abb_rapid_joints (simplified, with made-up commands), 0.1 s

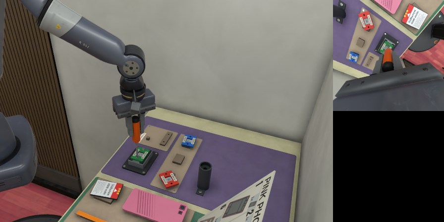R joints 18 32 92 -1 55 -111, 469 -137 140, 0 -1 -100, -100 -6 0, 23. Torso joints 524. Base. Camera 267 -829 714, 33 75 -57, 92 -39 1
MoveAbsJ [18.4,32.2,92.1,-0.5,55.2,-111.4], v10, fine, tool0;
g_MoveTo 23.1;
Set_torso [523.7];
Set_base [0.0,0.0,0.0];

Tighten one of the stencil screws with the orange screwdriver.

MoveAbsJ [18.3,32.9,92.1,-0.6,54.6,-105.8], v30, fine, tool0;
g_MoveTo 14.5;
